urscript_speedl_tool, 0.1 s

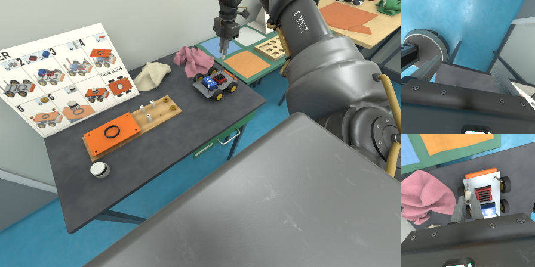R 106 400 709, 0 100 0, 60 0 -80, 13. L -558 362 21, 0 100 0, -65 0 76, 110. Base. Head -36 58. Camera 1324, 0 84 54, 100 0 0

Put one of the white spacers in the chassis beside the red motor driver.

speedl(in_tool([-0.001, -0.001, 0.020, 0.00, 0.00, 0.00]), a=5) # right
rq_move(255) # right
speedl(in_tool([0.000, 0.000, 0.000, 0.00, 0.00, 0.00]), a=5) # left
rq_move(0) # left
set_base([0.000, 0.000, 0.00])
set_head([0.00, 0.00])
